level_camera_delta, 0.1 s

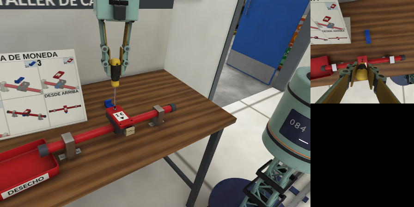R -100 314 666, 1 100 -1, 94 0 34, 32. Base. Camera 1420, 7 55 83, 99 -12 0

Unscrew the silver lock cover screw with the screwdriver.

R499503499501457501468
